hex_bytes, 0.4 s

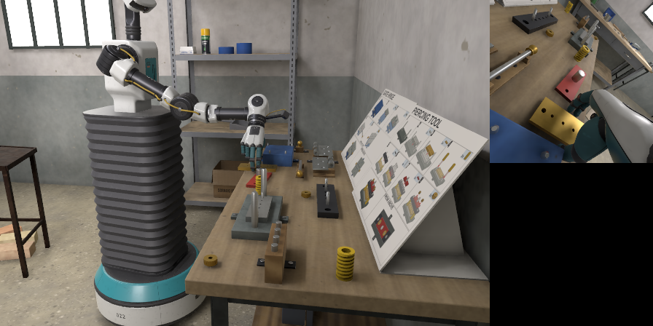R 42 395 1307, -1 100 0, -20 0 -98, 59, tips 15 10 125, 24 84 126, 6 83 125, -10 40 66, -21 39 60. Base. Camera 411, 0 28 96, 100 1 0

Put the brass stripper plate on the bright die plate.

8008008008008008008597FD8398018007A48008007BE7F6800800800800800800800800800
